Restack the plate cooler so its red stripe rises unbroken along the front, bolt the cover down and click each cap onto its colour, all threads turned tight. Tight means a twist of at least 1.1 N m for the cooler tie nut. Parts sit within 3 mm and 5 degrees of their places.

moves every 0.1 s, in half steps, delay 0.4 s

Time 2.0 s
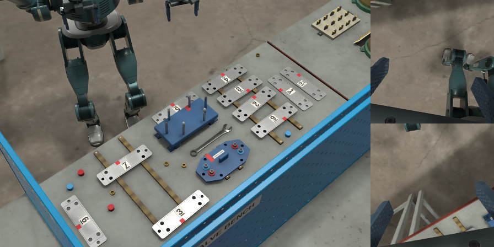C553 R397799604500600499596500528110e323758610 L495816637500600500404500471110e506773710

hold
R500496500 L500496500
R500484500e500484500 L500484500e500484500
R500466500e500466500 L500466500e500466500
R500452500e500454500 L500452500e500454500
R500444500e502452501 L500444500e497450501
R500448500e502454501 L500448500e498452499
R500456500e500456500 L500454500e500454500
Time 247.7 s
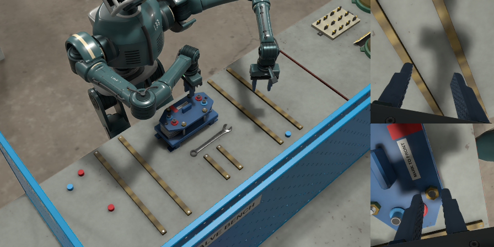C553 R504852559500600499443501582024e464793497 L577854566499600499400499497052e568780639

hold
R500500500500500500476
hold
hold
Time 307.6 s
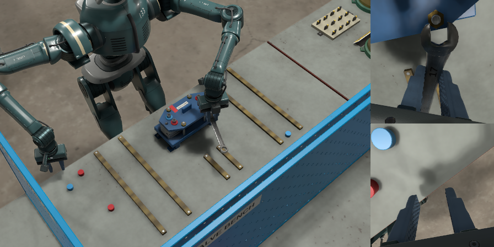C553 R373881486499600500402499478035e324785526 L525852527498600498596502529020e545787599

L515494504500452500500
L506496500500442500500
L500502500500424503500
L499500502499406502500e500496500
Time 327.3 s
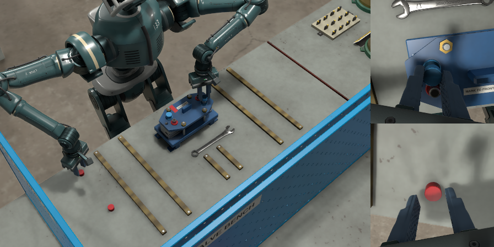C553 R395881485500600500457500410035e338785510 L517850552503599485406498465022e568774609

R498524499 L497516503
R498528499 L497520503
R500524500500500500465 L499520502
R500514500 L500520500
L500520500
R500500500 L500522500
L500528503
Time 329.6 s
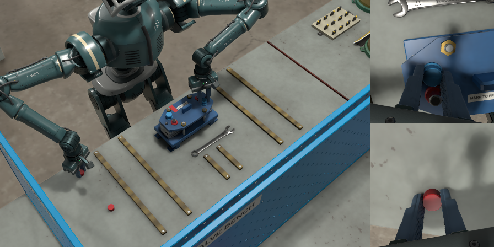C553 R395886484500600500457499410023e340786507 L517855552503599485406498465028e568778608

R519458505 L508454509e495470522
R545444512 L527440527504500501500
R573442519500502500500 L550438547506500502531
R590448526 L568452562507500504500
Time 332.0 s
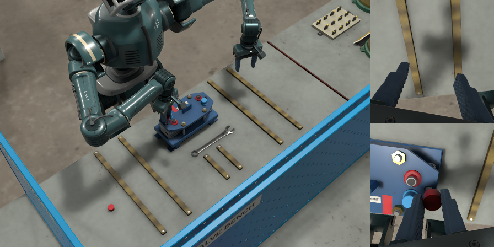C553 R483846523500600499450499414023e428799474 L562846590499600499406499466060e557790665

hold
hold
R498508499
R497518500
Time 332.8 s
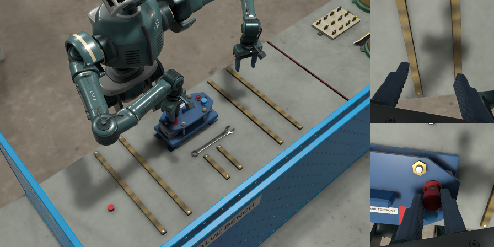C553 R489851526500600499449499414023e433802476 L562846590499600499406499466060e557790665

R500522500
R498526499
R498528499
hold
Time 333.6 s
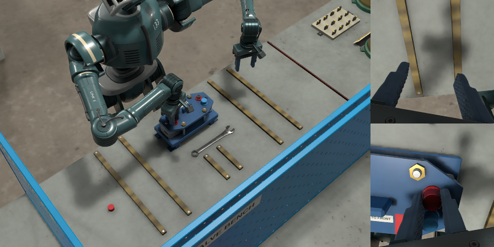C553 R488855526501600499449499414023e432805477 L562846590499600499406499466060e557790665

R498506499
R498500499
R498496499
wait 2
R498496499500500500510
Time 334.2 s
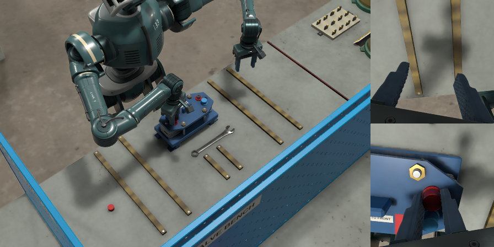C553 R488856526501600499449499414023e432805477 L562846590499600499406499466060e557790665

R498496499500500500507
hold
hold
R502496501
R500478500
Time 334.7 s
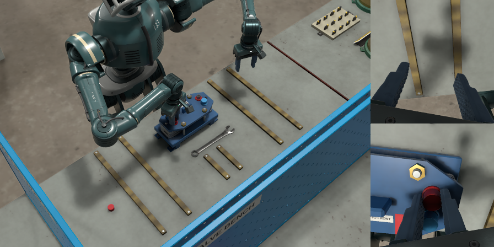C553 R488855526500600499449500414025e432805477 L562846590499600499406499466060e557790665

R496458492
R479454466
R459464437499502502505
R443488418
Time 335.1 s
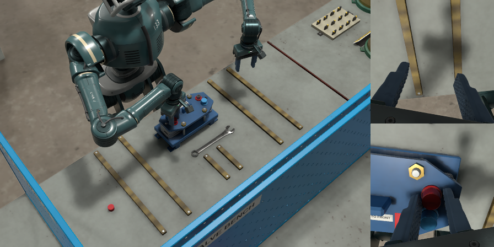C553 R488855526500600499449500414030e432805476 L562846590499600499406499466060e557790665

R437510413500502500500
R437524413500502500500
R436528415500504500500
R434530413
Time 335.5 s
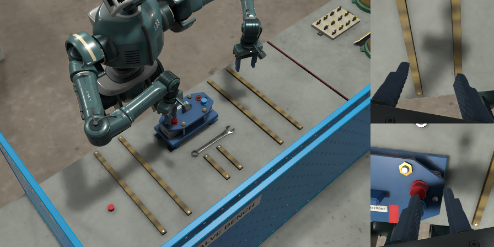C553 R484846519500600499448499414034e425800474 L562846590499600499406499466060e557790665

R434530413e402494511
R436532415500502500500
R437532416500504500500
R436532415
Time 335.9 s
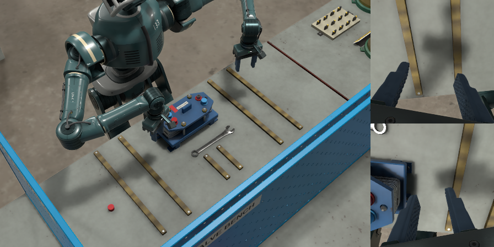C553 R471850501500600499447499415035e403801471 L562846590499600499406499466060e557790665

R436532415499502502500
R436534415
R436536415500502500500
R436538415498504499500
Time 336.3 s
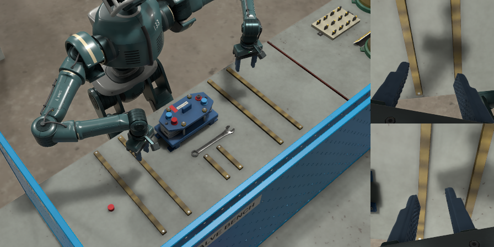C553 R457856484500600500445500416035e383800474 L562846590499600499406499466060e557790665

R439540417
R442548423499502502500
R447554429
R462558452500502500500
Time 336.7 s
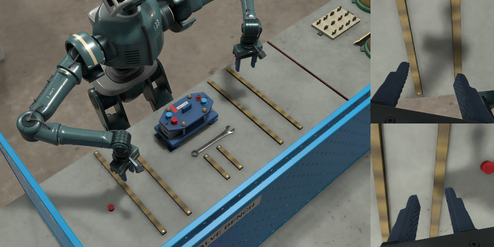C553 R444863466500600500444500417035e371800479 L562846590499600499406499466060e557790665

R478552474
R492532491
R500512497
Re501494498
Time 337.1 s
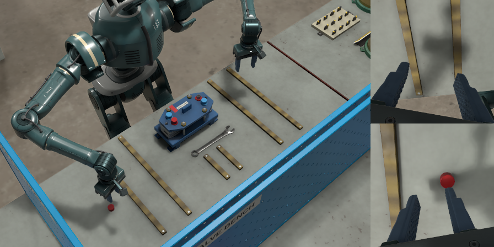C553 R431873450499600500443499418035e366800482 L562846590499600499406499466060e557790665

hold
hold
R500512503
R502524501
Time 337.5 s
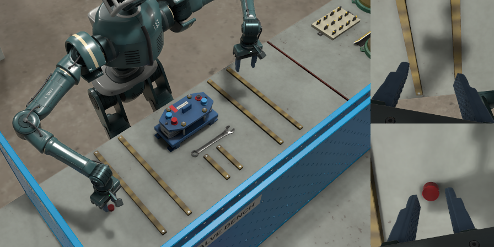C553 R428880446500600500442500418035e367802482 L562846590499600499406499466060e557790665

R502528501
R500524500
hold
R500504500
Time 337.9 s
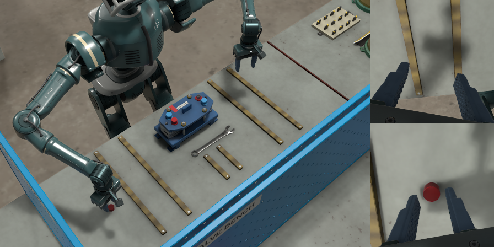C553 R429881446500600499442499418035e367802481 L562846590499600499406499466060e557790665

hold
R500500500500500500465
hold
hold
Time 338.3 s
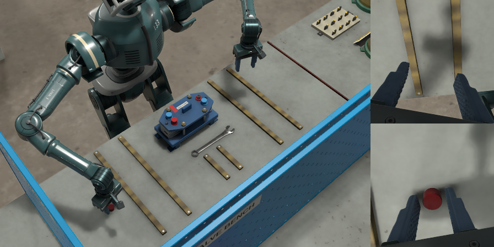C553 R429886446500600500442499418035e368803481 L562846590499600499406499466060e557790665

hold
hold
hold
hold
hold
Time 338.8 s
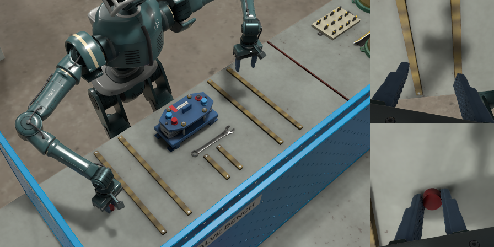C553 R429886446500600500442499418023e368803481 L562846590499600499406499466060e557790665

R505478507
R513454516
R529438537
R546436560
R556442576500498500500
R563450584
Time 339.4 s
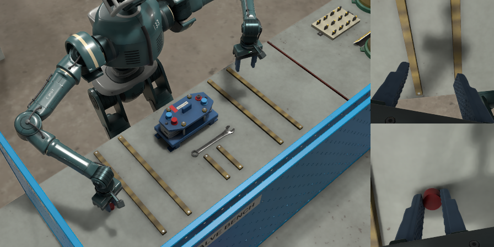C553 R429883447500600499442499418023e368803481 L562846590499600499406499466060e557790665

R563458587502498501500e534496481
R563460587502498501500
R564462585
R564460588501498498500
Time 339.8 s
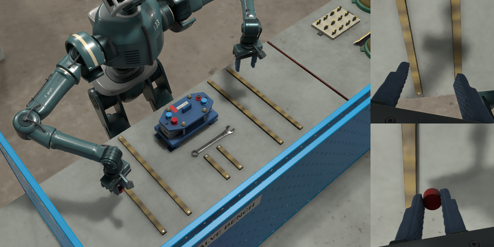C553 R439870460500600499443499418023e368801481 L562846590499600499406499466060e557790665

R563462587
R564462588500498500500
R566462587
R566464587502498501500e599496484
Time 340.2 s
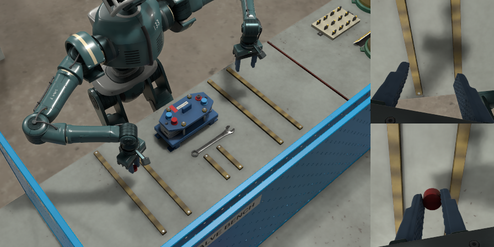C553 R452862478500600499444499417023e376801477 L562846590499600499406499466060e557790665

R564466588e603492490
R564468588500498500500
R566468589500496500500
R567470588
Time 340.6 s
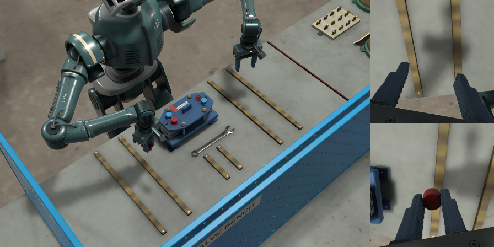C553 R466854496500600499445499417023e393802472 L562846590499600499406499466060e557790665

R567474588
R569478589501498498500
R570480590
R569484589
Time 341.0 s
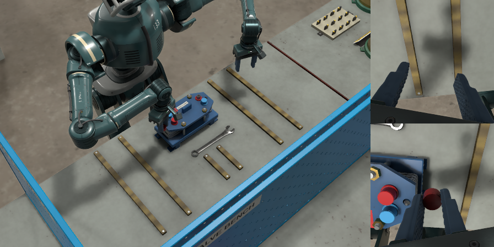C553 R480847514499600499446499416023e416800472 L562846590499600499406499466060e557790665

R570490590
R570496590500498500500
R569508589
R562522581500498497500
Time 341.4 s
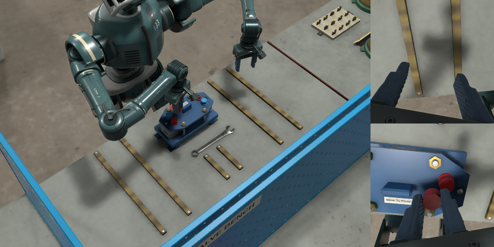C553 R494843533500600499447499415023e440799479 L562846590499600499406499466060e557790665

R545538559
R526544535501498498500
R510532513
hold
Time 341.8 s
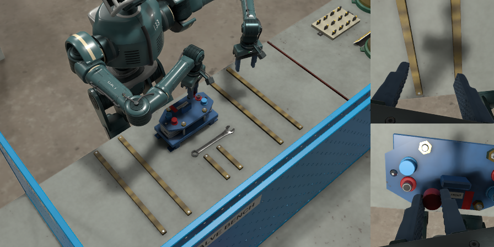C553 R508843551499600499448498415023e459797493 L562846590499600499406499466060e557790665

hold
hold
R500510497
R498518496
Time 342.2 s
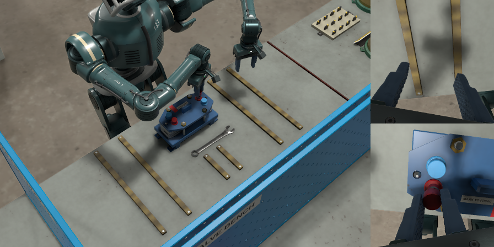C553 R513850558500600499449499414023e466800501 L562846590499600499406499466060e557790665

R498520496
R500518497
R500520500
R500522500
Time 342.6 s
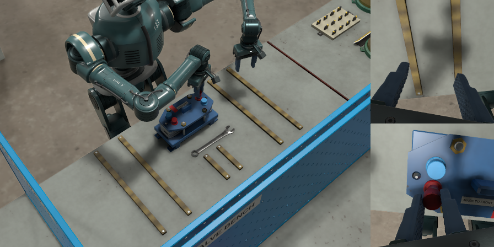C553 R513851558500600499449499414023e466801500 L562846590499600499406499466060e557790665

R500524500
R500528500
R500530500
hold
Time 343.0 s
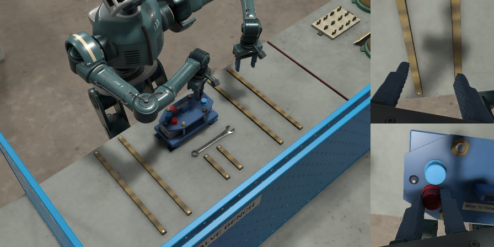C553 R513855557500600499449499414023e465803500 L562846590499600499406499466060e557790665

hold
R500516497
R500506497
R500500497
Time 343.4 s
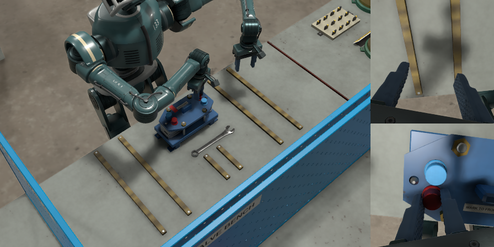C553 R513855557501600499449500414023e465803500 L561846590499600499406499466060e557790665

R500496497
hold
hold
R500496497500500500510
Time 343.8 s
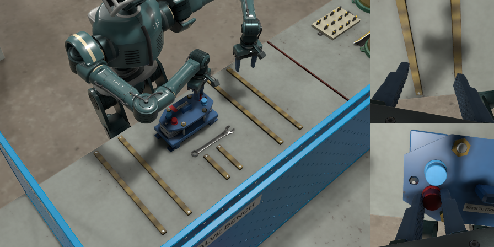C553 R513855557501600499449499414023e465803500 L562846590499600499406499466060e557790665

R500496497500500500507
R500496500
hold
R499488502
R495468496
R483448486
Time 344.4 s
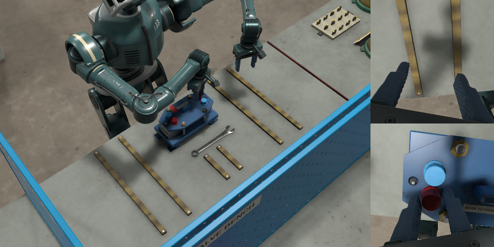C553 R513855557501600499449500414030e465803500 L562846590499600499406499466060e557790665

R465436468
R447440451500500500530
R432456438
R423474430
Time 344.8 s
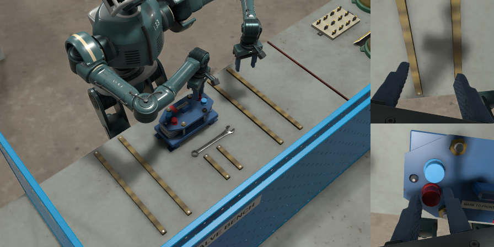C553 R513852557501600499449500414030e465801500 L562846590499600499406499466060e557790665

R420484428e415480436
R420490428e405470439
R420494428e400478448
R420496428
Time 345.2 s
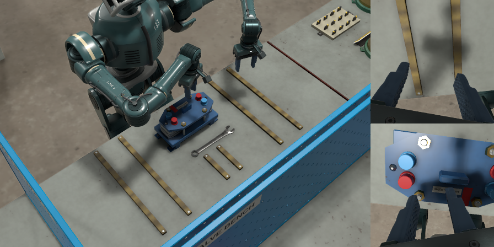C553 R503840548501600499449500414040e457796490 L562846590499600499406499466060e557790665

R420498428
R420500428
R423498427
R421498426
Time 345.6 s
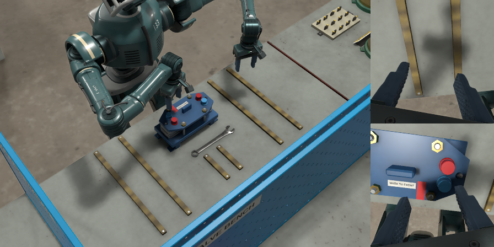C553 R486838533501600499449500414060e437792477 L562846590499600499406498466060e557790665

R420500428
R420502428
R420502428
R423510430
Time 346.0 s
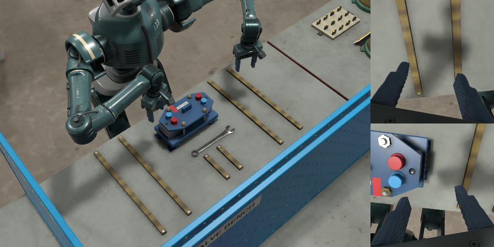C553 R470837518501600500449500414060e412793471 L562846590499600499406499466060e557790665

R426520433
R440532444
R461542465
R481538482499500502500
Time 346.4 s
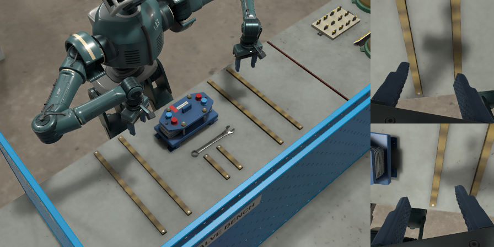C553 R453837503501600500449500414060e385793473 L562846590499600499406498466060e557790665

hold
hold
hold
hold
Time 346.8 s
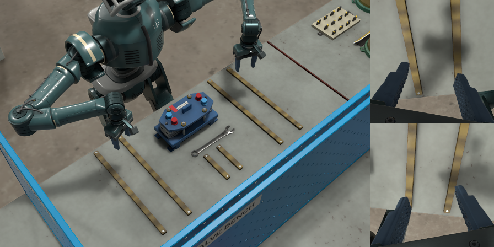C553 R440843492500600500449500414060e366794481 L562846590499600499406499466060e557790665

hold
hold
hold
hold
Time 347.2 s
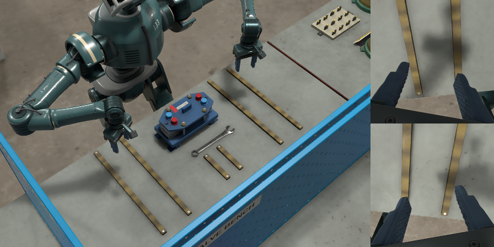C553 R440846491500600499449499414060e365795481 L562846590499600499406499466060e557789665

hold
hold
hold
hold
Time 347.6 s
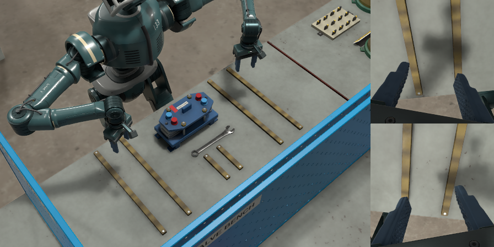C553 R440846491500600499449499414060e365795481 L562846590499600499406499466060e557789665

hold
hold
hold
hold
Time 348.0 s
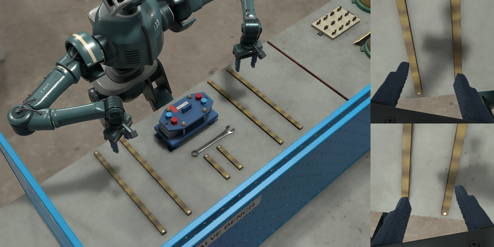C553 R440846491500600499449499414060e365795481 L562846590499600499406499466060e557789665

done
